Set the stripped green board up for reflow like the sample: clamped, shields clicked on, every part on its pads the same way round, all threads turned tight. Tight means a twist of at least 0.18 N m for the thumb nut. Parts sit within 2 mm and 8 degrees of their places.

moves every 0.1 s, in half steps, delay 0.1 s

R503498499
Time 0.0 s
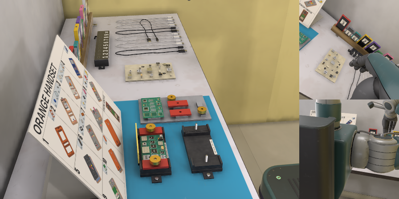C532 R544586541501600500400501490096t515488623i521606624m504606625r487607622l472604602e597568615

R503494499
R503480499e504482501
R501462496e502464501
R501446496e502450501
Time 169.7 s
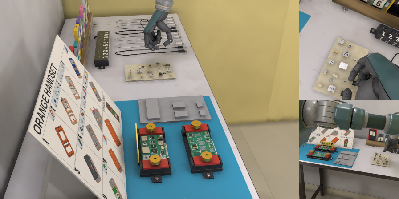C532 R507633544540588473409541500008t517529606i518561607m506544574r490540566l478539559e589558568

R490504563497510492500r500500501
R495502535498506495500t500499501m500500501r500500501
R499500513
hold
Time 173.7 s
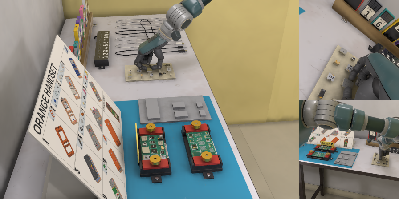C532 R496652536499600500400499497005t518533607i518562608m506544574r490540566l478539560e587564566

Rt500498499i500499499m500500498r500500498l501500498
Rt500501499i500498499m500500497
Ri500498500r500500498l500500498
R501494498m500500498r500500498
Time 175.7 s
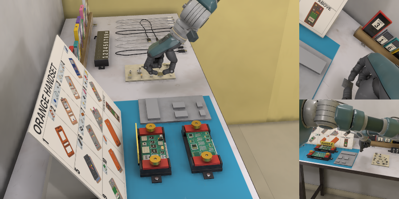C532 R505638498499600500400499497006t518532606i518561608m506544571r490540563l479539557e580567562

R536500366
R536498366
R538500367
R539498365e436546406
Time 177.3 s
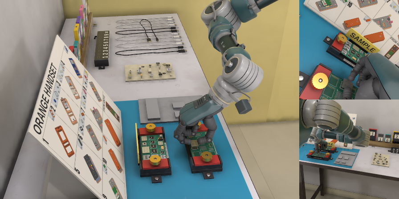C532 R525647425499600499400499497006t518532606i518561608m506544571r490540563l479539557e552594509

R502516501
R504516501
R503506499
hold
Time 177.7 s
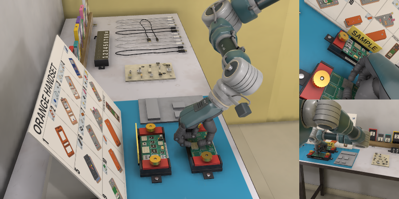C532 R525649425499600499400499497006t518532606i518561608m506544571r490540563l479539557e552595510

hold
hold
hold
R500500500500498500500
hold
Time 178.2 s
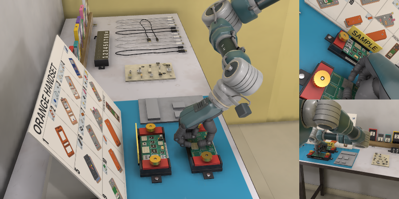C532 R525649425499600499400499497006t518532606i518561608m506544571r490540563l479539557e552595509

hold
hold
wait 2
Rt499500500i500499499
Rt500501500i500499500
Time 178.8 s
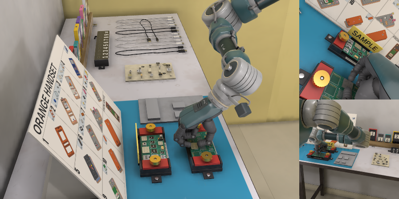C532 R525649425499600499400499496006t518532606i518561608m506544571r490540563l479539557e552595510

Rt500499500i500501500
Rt500498500i500502500
hold
Rt500499500i500502500m500500501r500500501l500500501
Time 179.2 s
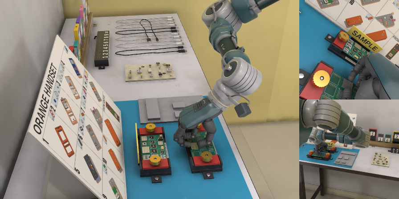C532 R525649425499600499400499496007t518531606i518561608m506544571r490540563l479539557e552595510

R503496499t500501500m500500502r500500502l500500502
R503492497t500501500m500500503
R503490499r500500502
Rl500500501
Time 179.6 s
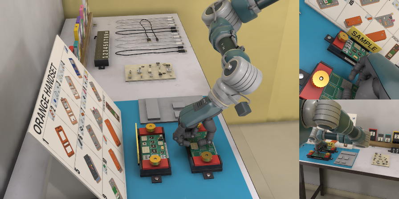C532 R525648425500600499400499496008t518530607i518563608m506543573r490540564l478539558e552594510

R503498499m500500501
Rr500500501
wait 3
Rt500505500i500495500
hold
Ri501495500
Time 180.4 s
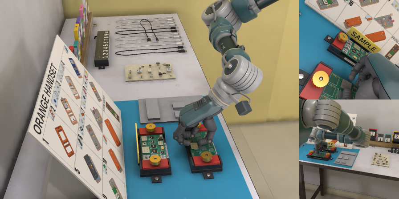C532 R525648425500600499400499496007t518531607i518562608m506543574r490540566l478539559e552594510

Rt500502500i501495500
Ri501495500
Rt500501500i500495500
Rt500502500i500495500
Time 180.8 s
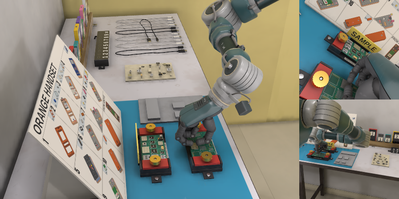C532 R525648425500600499400499496000t518536607i519556608m506543574r490540566l478539559e552594510

Rt500503500
R501502498t500503500i500498499
R503508497t500504500
R503514497502500501500t500505499
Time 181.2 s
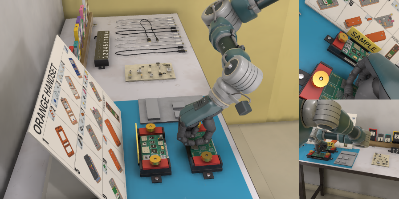C532 R525648425499600499400499496000t518538607i519551609m506543574r490540566l478539559e552594510

R503514497t500501499i500498499l501500500
R503518499t501503497i501495497m500500498r500500498l501500499
R503520499t501506496i501492496m500500497r500500497l501500497
R503522497t501507496m500500497
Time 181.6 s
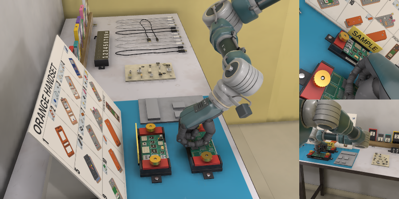C532 R525649425499600500400499496000t517540606i519551607m507543574r490540566l479539559e553595509

R505520498m500500497r500500497l500500497
Rm500500497r500500497
Rt501507498m500500497l500500498
Rm500500497r500500497l501501498
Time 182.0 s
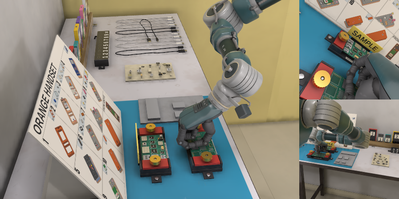C532 R525650425498600499400498496000t517540604i522549605m507544570r490540562l479540555e553595509

R505516498l500500498
R505504498t501504499i499498499m500500501r499500500l501500500
R505490498t500498501i498505501m500500505r499501504l500500502e496492500
R505478498t500494502i497510502m500500506r500500504l500499506e491486501
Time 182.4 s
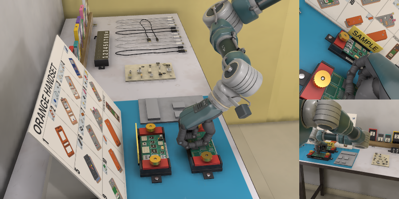C532 R525650425499600500400499496000t517540605i521550606m507544568r490540560l479540554e553595509

R504468500t500494502i498510502m500500505r500499503
R504478501r500500502
R502490501r500500502
Rt500499500
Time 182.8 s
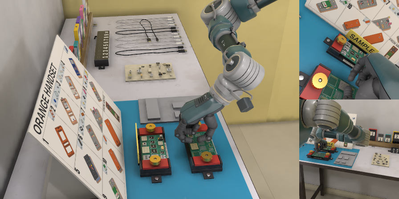C532 R525645425499600500400499496003t517534607i519560608m507543574r490540564l479539559e551593509

Rr500500502
Rr500501501
R500488500
R498466506
R487456532t500497500i499503500
R470464570e504464571
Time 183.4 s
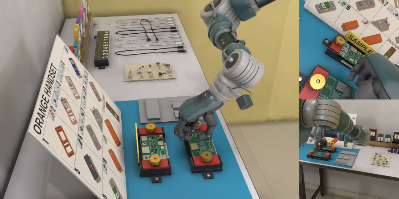C532 R525643425499600500400499496004t517533607i519561608m507543574r490540566l479539559e551592510

R452482604e518458600
R442490623e531456611
R443498628e543460609
R440498629e546454602
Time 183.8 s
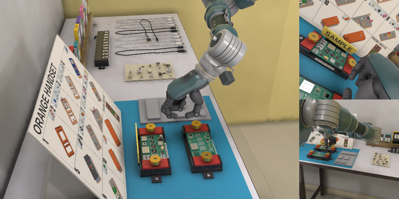C532 R516638444499600500400499496008t517530607i518564608m507543574r490540566l479539559e554585527

R441498627
R440498629
R443500628
R442500630e546462557
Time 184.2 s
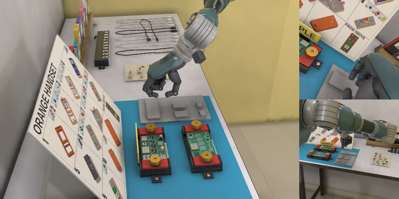C532 R504638470500600500400500496008t517530607i518564608m507543574r490540566l479539559e563576546

R440498629e539460548
R440498629e536464540
R441496627e528474528
R441498627e522476521
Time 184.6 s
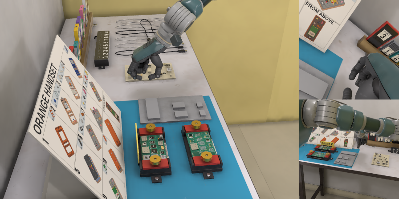C532 R491638496500600500400500496008t517530607i518564608m507543574r490540566l479539559e572568556

R446506619
R452524604
R469540572
R485548533
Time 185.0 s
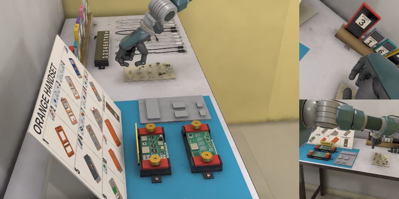C532 R480640520500600500400500496008t517530607i518564608m507543574r490540566l479539559e574565559

R500538504
R504520495
hold
hold
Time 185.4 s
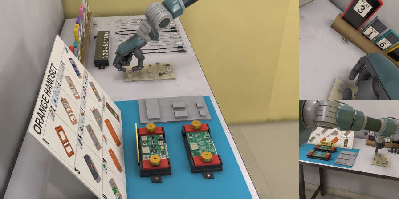C532 R478647525500600500400500496008t517530607i518564608m507543574r490540566l479539559e573568557

hold
hold
R501498498500502500500
R501498496
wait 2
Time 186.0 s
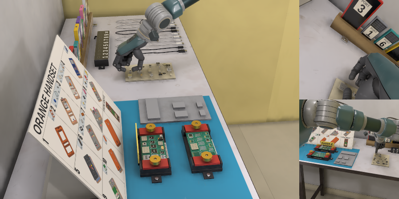C532 R478647525500600500400500497008t517530607i518564608m507543574r490540566l479539559e573568557

hold
R503508499500500496500
R503518499501498492500
R503522499501498492500
R503518497
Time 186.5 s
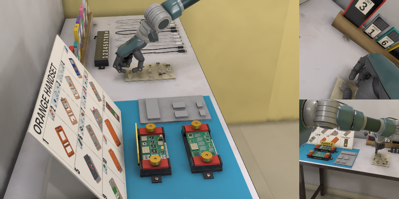C532 R478649524503600500400503496008t517530607i518564608m507543574r490540566l479539559e572569556

hold
R503502497
hold
hold
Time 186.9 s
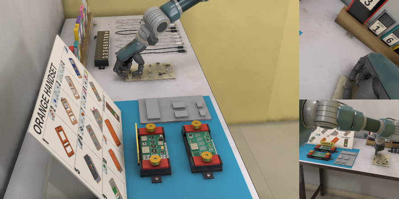C532 R478652524504600500400504496008t517530607i518564608m507543574r490540566l479539559e571570555

Rt500505500i501495500
hold
Ri500495500
Ri500495500
Rt500498499i500498499
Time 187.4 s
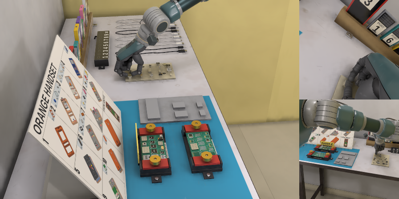C532 R478652524504600500400504496002t517534607i518559608m507543574r490540566l479539559e571570555

Rt501500498i501497498m500500498r500500498l500501498
Rm500500497r500500497l501500497
Rt500504499i500497499m500500497l501500497
R503494499i500497499m500500497r500500497l500500498
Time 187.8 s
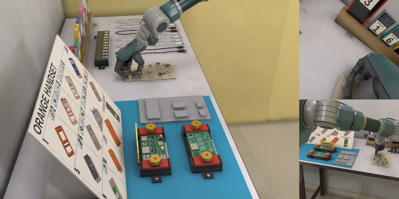C532 R478652524504600500400504496003t518533606i519558608m507543572r490540564l479539557e571570555

R503486499m500500497r500500497l500500498
R503484499m500500497l500501498
Rm500500497r500501498
hold
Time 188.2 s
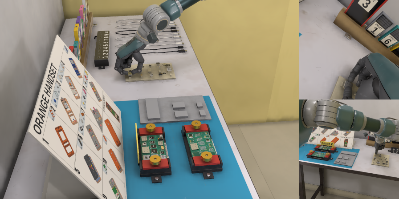C532 R478650524504600500400504496003t517533607i518558608m507544568r490540561l479540555e572569556

R501498498
hold
R503494497
R503476497t501502499
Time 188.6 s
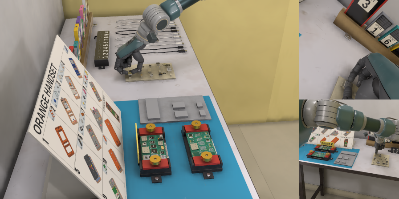C532 R478650524504600500400504496003t517533607i518558608m507544566r490541560l479540554e572569556

R505454493m500500501
R516442472r499500500
R532442442m500500502r499500501l500500501
R547462409i500498499e502486505
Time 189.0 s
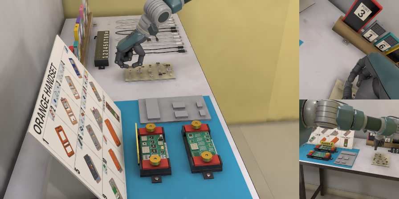C532 R480642521504600500400504496003t518533607i518558608m507543567r490541560l479540554e573567558

R557484389500502500500t499502498r500500501
R562498376499502502500m500500501
R563500374r500500501l501500501
R564500377t500501499
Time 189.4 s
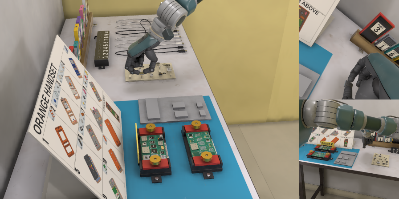C532 R491638499503600500400503497002t517534606i518558608m507543569r490541561l478540555e572566557

R564502377500500500500m500500501
R562500376501500503500e461530457
R562500376e457532446
R562498376e454536437
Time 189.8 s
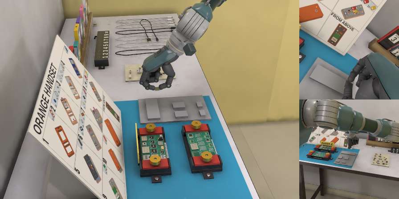C532 R503638475501600500400501497002t517534606i518558608m507543569r490541562l479540556e566573550

R564500377499500502500e454542426
R564500377e455542418
R563504381e459542408
R555516393e469544410
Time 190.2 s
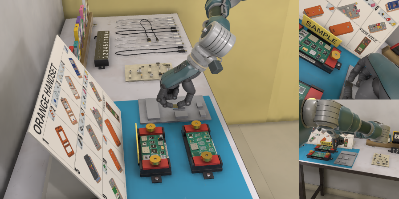C532 R516638450500600500400500497002t518534606i518558608m507543570r490541562l479540556e557581536

R546532413e482542422
R528542446e494532450
R514542475499502502500
R504528495
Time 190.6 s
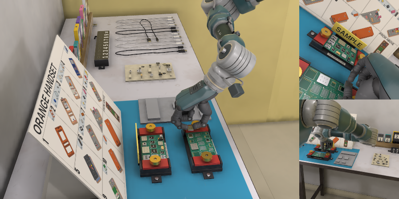C532 R523644435500600500400500498002t518534606i518558608m507543570r490541562l479540556e553589520

hold
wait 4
R500498500
hold
hold
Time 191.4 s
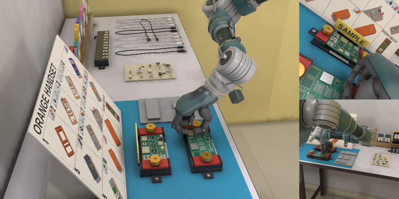C532 R523647435499600500400499498002t518534606i518558608m507543570r490541562l479540556e553591519

hold
R503510499
R504516501500498500500
R504514501
hold
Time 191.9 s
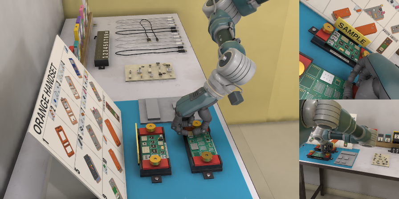C532 R523649436500600500400500498002t518534606i518558608m507543570r490541562l479540556e554591519

hold
hold
Rt500501500i500499499
Rt501500500i500499500
Rt500499500i500501500
